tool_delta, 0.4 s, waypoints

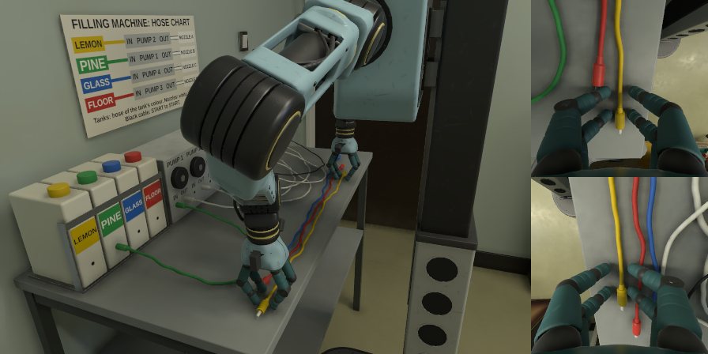R 244 485 1215, -2 100 -5, -90 0 43, 21, tips 19 -19 131, 19 19 131, -19 19 131, -19 -18 131. L -18 486 605, 2 100 4, 92 0 -39, 22, tips 19 19 131, 19 -19 131, -19 -18 131, -19 19 131. Base. Camera 501, -2 37 93, 100 5 0

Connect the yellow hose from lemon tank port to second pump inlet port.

R500500501500500500490t500505500i500495500m500495500r500505500 L500500501500500500490t500495500i500505500m500504501r500496501 B500500500
